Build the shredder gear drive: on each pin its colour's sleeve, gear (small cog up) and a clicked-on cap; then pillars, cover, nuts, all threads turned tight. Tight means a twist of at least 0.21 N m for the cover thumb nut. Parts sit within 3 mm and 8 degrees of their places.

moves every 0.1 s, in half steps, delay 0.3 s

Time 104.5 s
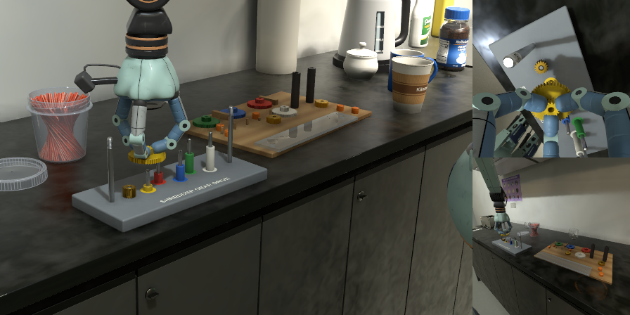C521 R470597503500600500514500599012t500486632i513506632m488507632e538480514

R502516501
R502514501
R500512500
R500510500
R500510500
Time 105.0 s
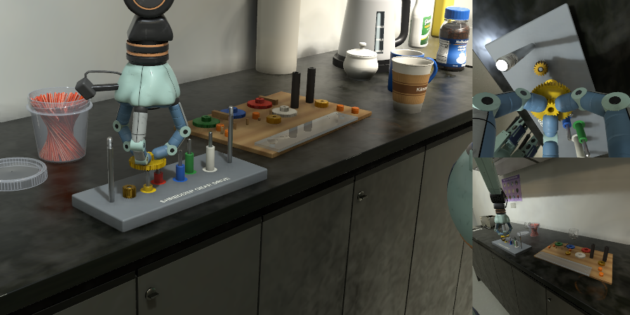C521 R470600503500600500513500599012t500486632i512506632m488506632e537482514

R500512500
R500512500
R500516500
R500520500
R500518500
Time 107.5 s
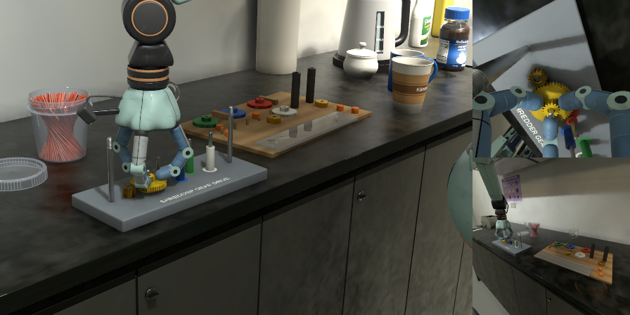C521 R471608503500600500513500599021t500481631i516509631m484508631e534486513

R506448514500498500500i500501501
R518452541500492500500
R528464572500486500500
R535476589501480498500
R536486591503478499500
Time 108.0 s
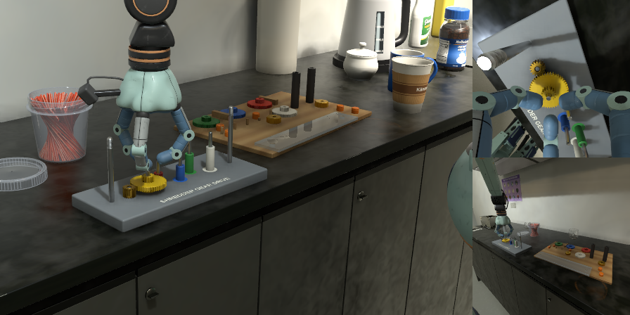C521 R471600505500600500513500599022t500481632i516509632m484509632e538481515

R537492594502476501500
R537494594500474500500
R539498596501472498500
R539502596503472499500
R537504596503472499500
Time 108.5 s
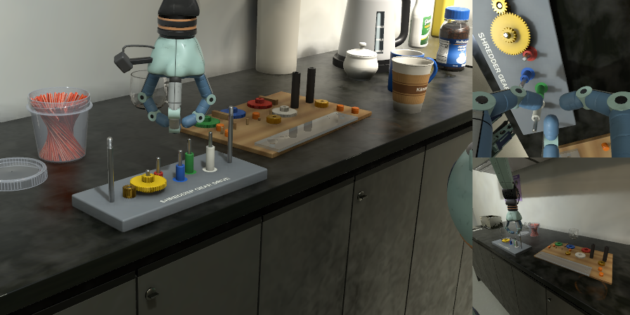C521 R480594527499600500494500600022t500481632i516510632m484509632e546473526

R537506596500472500500
R537512594500476500500
R536518591503478499500
R533524582503480499500
R528530572502484501500
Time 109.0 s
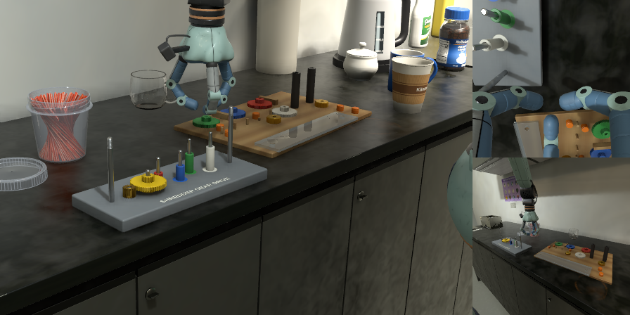C521 R490594554500600499468500595022t500481632i516510632m484509632e552471538

R519534552500490500500
R514536534501494498500
R507530517
R502522507
R499512502
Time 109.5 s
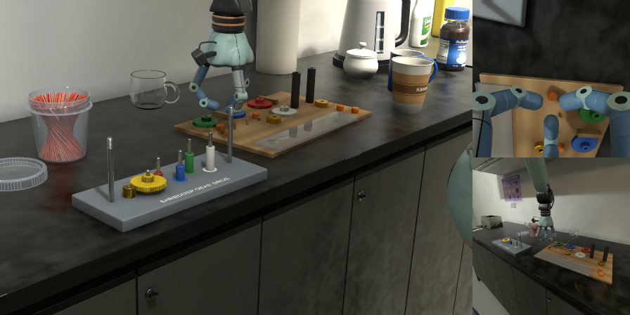C521 R499601575500600499453501588022t500481632i516510632m484509632e553475549

R500504500
hold
hold
R501512503
R503524503
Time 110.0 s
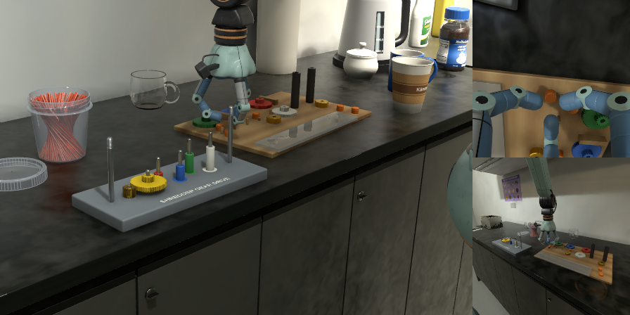C521 R499606577500600500452500588022t500481632i516510632m484509632e551478551

R503526503
R502522501
R500518500
R500512500
hold
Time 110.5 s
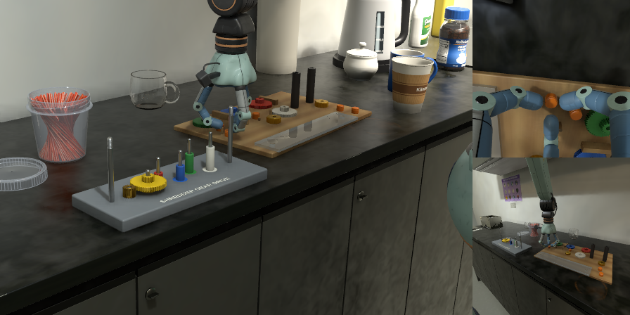C521 R500611578500600500452500588022t500481632i516510632m484509632e550480552

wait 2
Rt500505500i496498500m504498500
hold
Rt500505500i496497500m504498500
Rt500504500i496497500m504498500
Rt500499500i500499500m502499500
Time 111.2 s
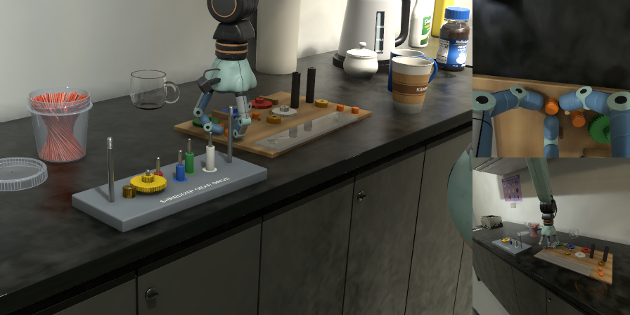C521 R500613577500600500452500588020t500482632i516509632m484509632e549482553

Rt500501499i498499498m502499498
Rt500503497i495497496m505497496
hold
Rt500504498i495497497
hold
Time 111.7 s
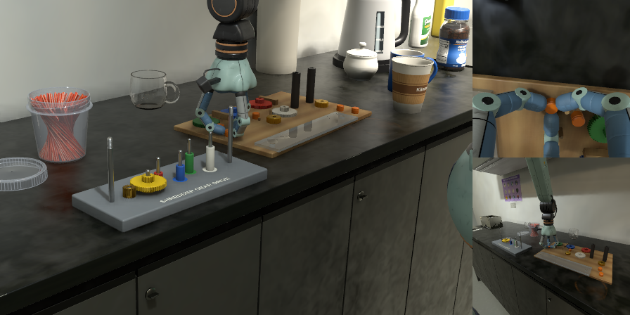C521 R500613577500600500452500588013t500485633i513507633m488507633e549482553

R500496500
R500488500
R497478495
R494468486500502500500
R488462467500508500500
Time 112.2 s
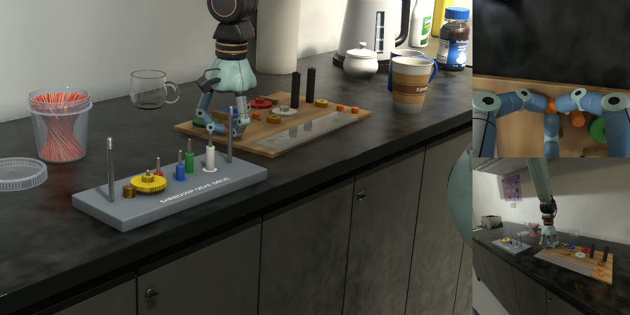C521 R500613577500600500452500588011t500487632i512507632m488507632e549482553

R478462445500512500500
R471466428500516500500
R466470416500520500500
R465476411498522499500
R461478410497524501500
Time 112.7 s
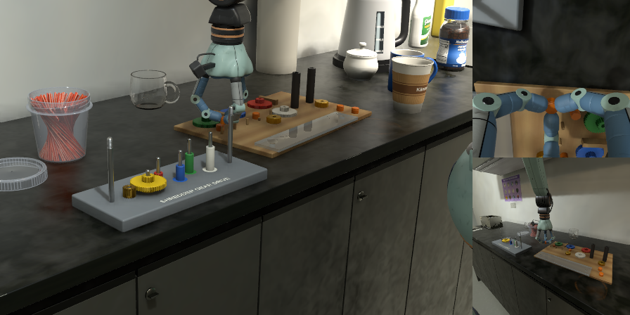C521 R497604570500600500457500590011t500487632i512507632m488507632e551476548

R462480408499528502500
R463484406500528500500
R464488409498526499500
R463488406498528499500
R462490408497526501500
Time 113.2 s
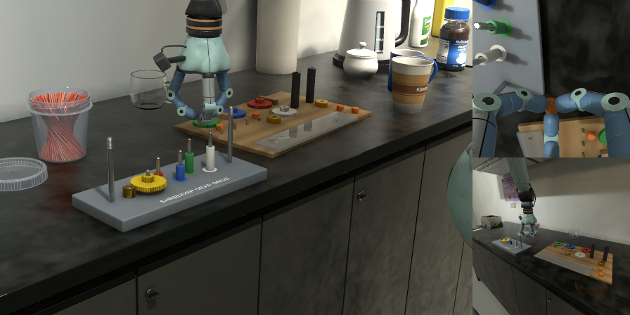C521 R487597546500600501478499598011t500487632i512507632m488507632e548472535

R462492408497524501500
R465498413500522500500
R467504418500516500500
R471510432497512501500i495498498m503496498
R478516449497508501500
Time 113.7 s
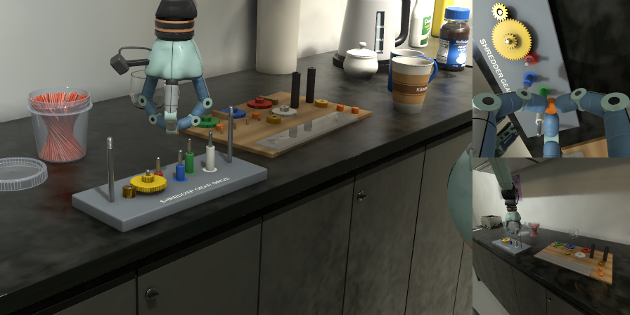C521 R477594521500600500503500600011t500487632i512507632m488507632e544474523

R486520466
R493520483
R498516493500500500500m505498497
hold
hold
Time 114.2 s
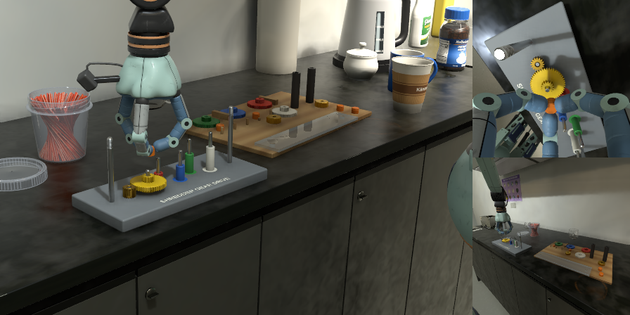C521 R470597504500600500513500599011t500487632i511507632m488506632e538480514

hold
R500504500496500507500t500508495i491493493m510495493
R501508498491500514500t500514490i483489485m518490485
R502508501492500512500t500517487i479487479m522488480
R502510501496500507500t500517486
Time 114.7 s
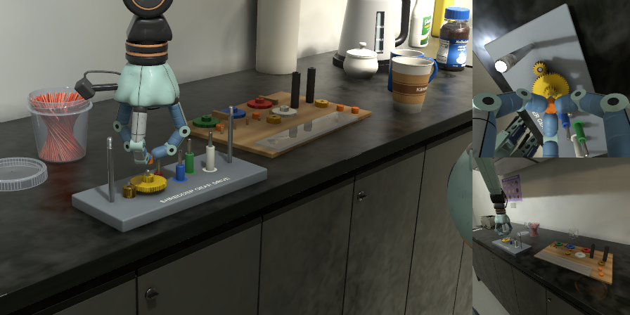C521 R470599503500600500513500599011t500487632i511507632m488506632e537482514

R500512500
R500512500499500502500
R500510500
R500512500
R498514499i476490478
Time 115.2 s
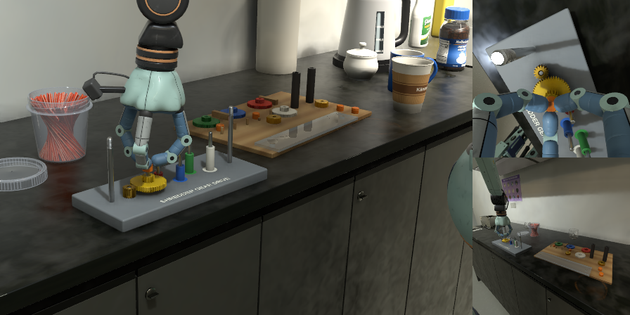C521 R470602503492600495513506599009t500488632i512505632m488505631e539480515

R500518500
R500524500
R498530499
R498536499
R498540499
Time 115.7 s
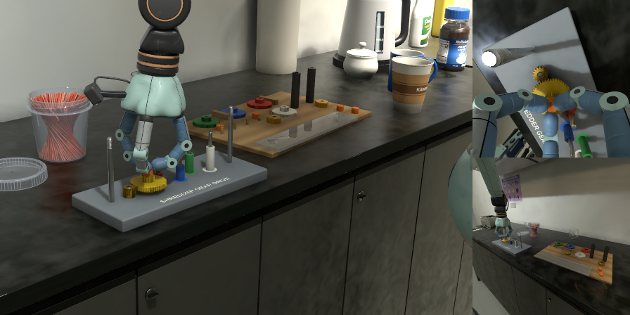C521 R470604503491599495513506599010t500488632i512505632m488506631e538481515

Rt500516489i477489481
R498540499
hold
hold
R500528500
R500518500
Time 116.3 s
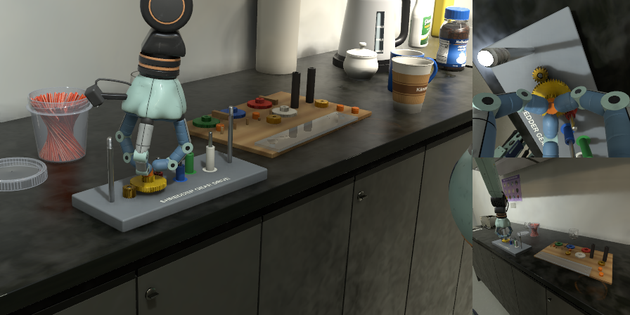C521 R470604503490599495513507599011t500487630i513505630m488506628e538481515

R498506499
R498496499
R498496499
Rt500516486i477489478m522488480
hold
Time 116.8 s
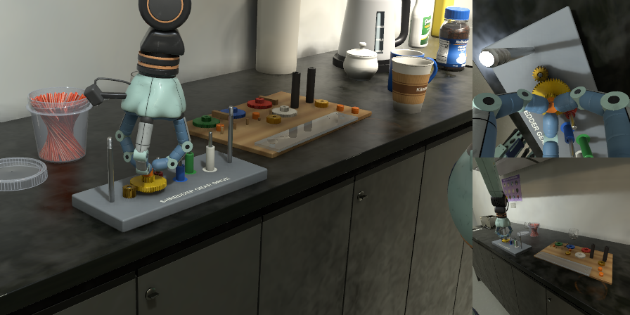C521 R470604503491599495513506599010t500488631i513505631m488506630e538481515

hold
R498496499
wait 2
Rt500509494i487494490m512493491
Rt500499500i499500500m501500500
Rt500498500i502501500m498501500
Rt500495500i504502500m496502500
Rt500492500i507504500m493504500
Ri505504500m495503500
Rt500496500m497502501
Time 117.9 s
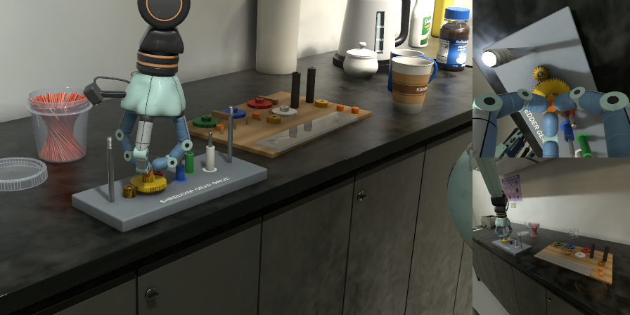C521 R470603503491599495513506599010t500487632i512505632m488506632e538480515

Ri501502500m499501501
hold
hold
R500494500
R502482501
R505472510500498500500
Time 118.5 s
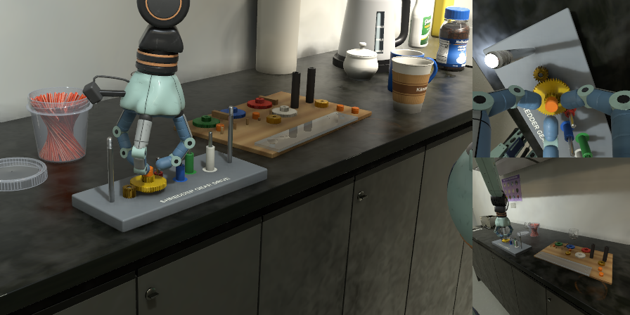C521 R470603503491599495513506599026t500479632i519510632m482510632e538480515

R510466526500496500500
R518468550501492498500
R526476571501486498500
R532484586501480498500
R534488593501474498500
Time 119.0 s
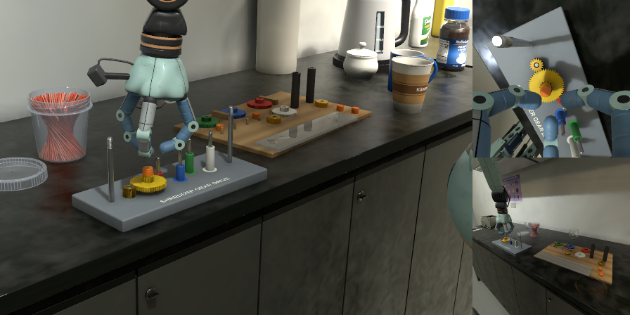C521 R472597507491599495511506599026t500479632i519510632m482510632e541477517

R534494593503472499500
R533496594503470497500
R534500593503468497500
R532500596503466499500
R532502592503466499500
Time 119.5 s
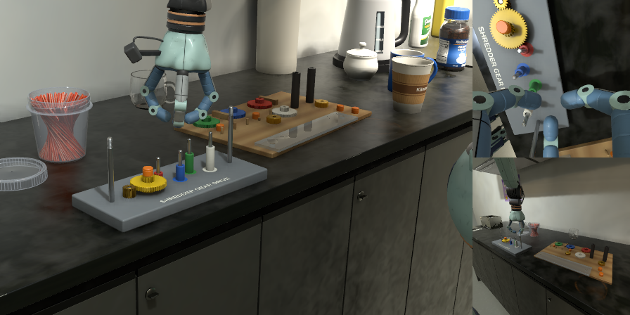C521 R480593531494600494489506599026t500479632i519510632m482510632e548471528

R532502590505466497500
R532504586505466497500
R532504586504464499500
R531504587503464499500
R531502587503466499500
